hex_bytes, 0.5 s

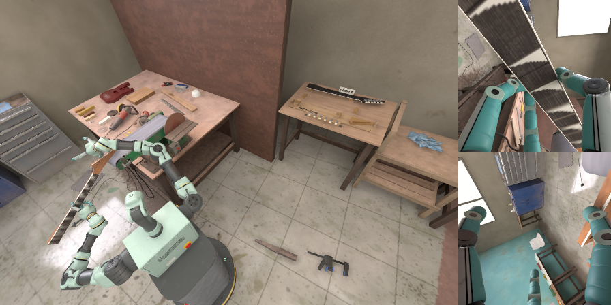R -974 791 797, -88 41 24, 10 66 -74, 142, tips 0 -82 147, 71 41 146, -72 41 147. L -1088 1050 575, -82 0 57, -25 -90 -35, 37, tips 0 42 149, 9 -16 148, -10 -16 148. Base. Camera 2022, -8 75 66, 99 11 0

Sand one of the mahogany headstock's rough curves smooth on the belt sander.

8397B67D680080080000080080080080080080080080080079D7E9805800800800D7E800800800800800800800800800800800800
